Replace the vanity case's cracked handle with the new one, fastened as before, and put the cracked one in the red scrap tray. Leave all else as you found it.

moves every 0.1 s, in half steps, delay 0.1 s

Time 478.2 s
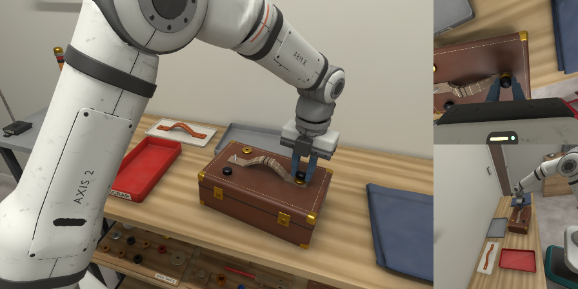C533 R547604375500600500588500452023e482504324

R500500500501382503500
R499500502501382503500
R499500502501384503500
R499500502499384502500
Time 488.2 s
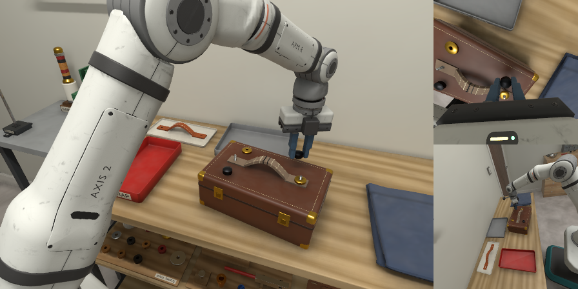C533 R548601391500600500600500504023e485509332

R500530500500506500500
R500524500
R500514500
hold
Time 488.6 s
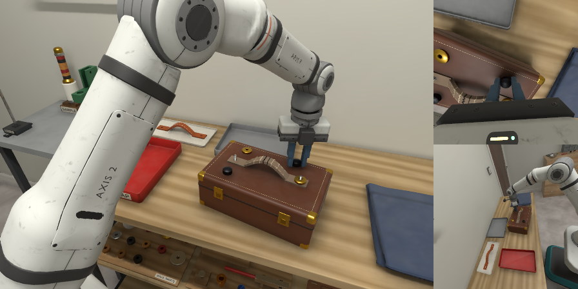C533 R549608391500600500600500497023e487511334

hold
R500500500500500500516
R500498500
R500486500503502499500
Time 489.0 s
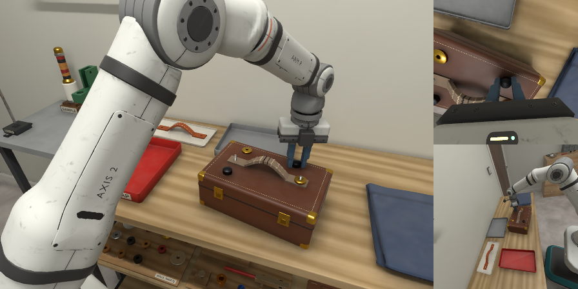C533 R549608391500600500600500497027e487511334

R501472498504508497500
R500466496505518496500
R499468493507526492500
R501470487509532492500
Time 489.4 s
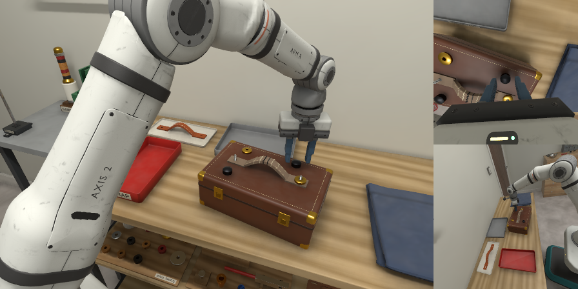C533 R549603391502600502599498488039e485509332

R501468482510536490500
R500472479512536491500
R499474477512536491500
R500478472514536492500
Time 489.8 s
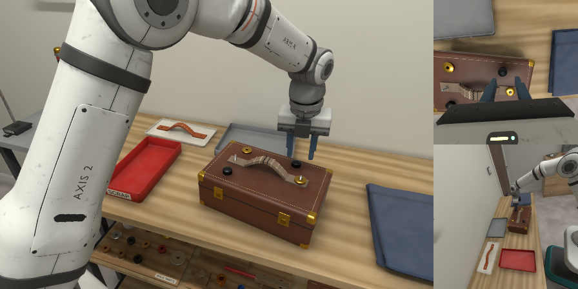C533 R549597387510599509593494464039e480504326

R499480469514536492500
R497486469516536493500
R497492469516536495500
R499504469516536495500
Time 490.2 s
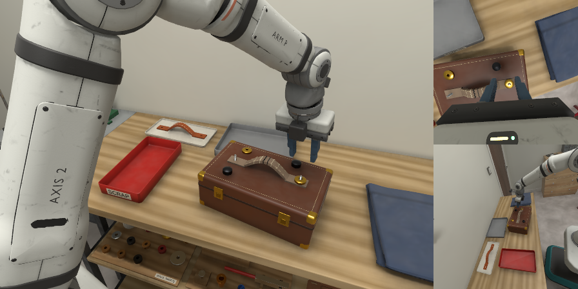C533 R548594381518597516580494440039e474499319

R499514474516534495500
R498520483512526495500
R500520491508516498500
R501514498
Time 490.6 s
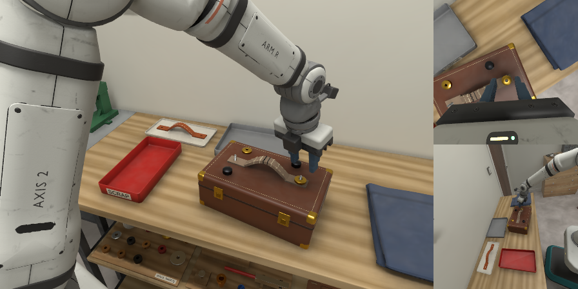C533 R548596376525595521565499424039e470496315

R500506500502502501500
R500500500
hold
hold
hold
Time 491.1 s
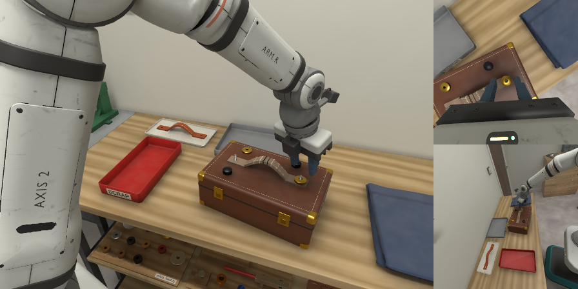C533 R549598376525594522564501423039e470496315

R500514500498500499500
R500526500
R500532500
R500528500
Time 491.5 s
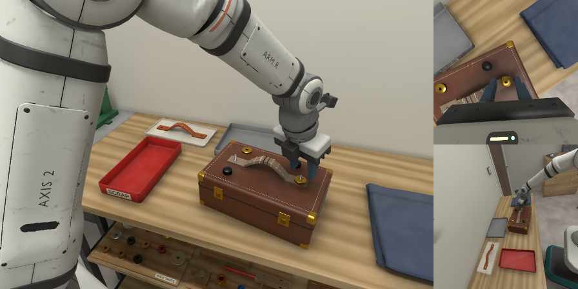C533 R549601376526594521564500423039e471497316

R500524500
R500520500
R500510500
hold
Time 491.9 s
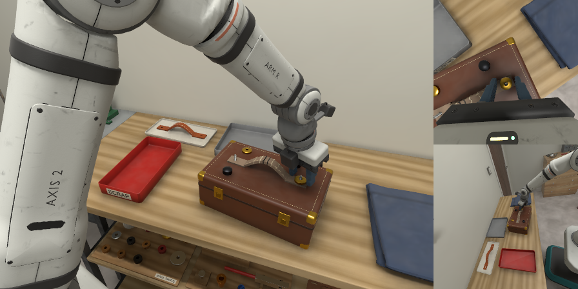C533 R549606376526594521564500423039e473498317

hold
R500500500500500500461
hold
hold
hold
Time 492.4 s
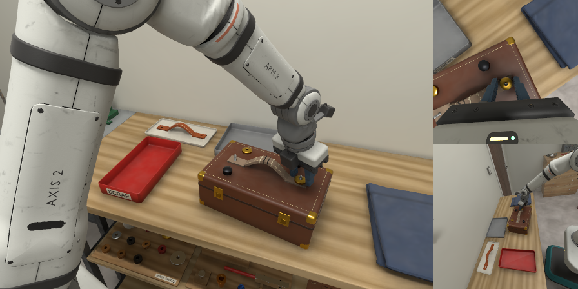C533 R549606376526594521564500423030e474498317

hold
hold
R500496500
R500484500
R499470497
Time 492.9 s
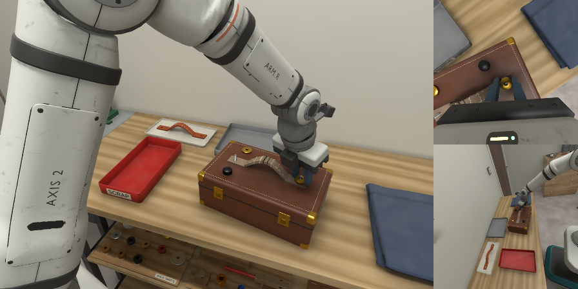C533 R549606376526594521564500423026e474498317

R493462492
R484466480
R468486459500502500500
R454510442500504500500
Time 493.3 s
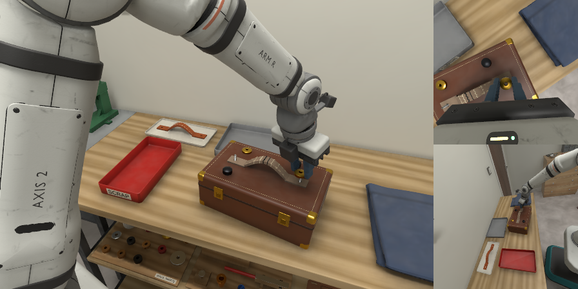C533 R547599374526594521564500423026e470496314

R460528452
R476534473499502502500
R492534491
R497528496
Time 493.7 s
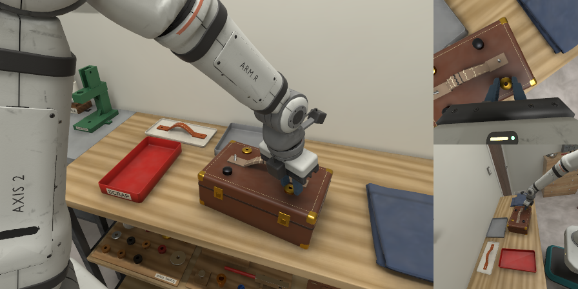C533 R540605365526595520562500422026e465493310

R499514497
R498506499
hold
hold
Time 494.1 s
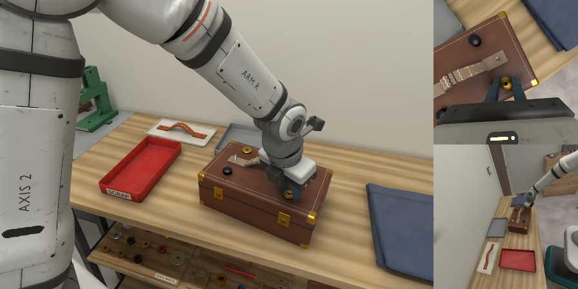C533 R540608365526595520562500422026e466494311

R500500500500500500520
hold
hold
hold
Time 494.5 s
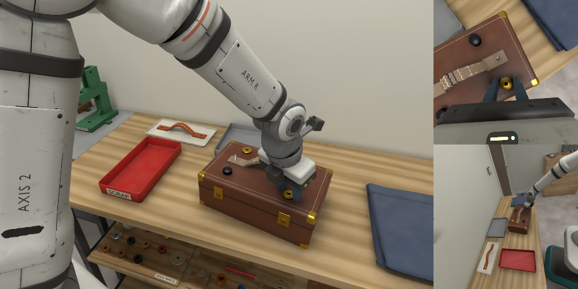C533 R540608365526595520562500422036e466494311

hold
hold
R502496501
R500482500500504500500
R500466500500508500500
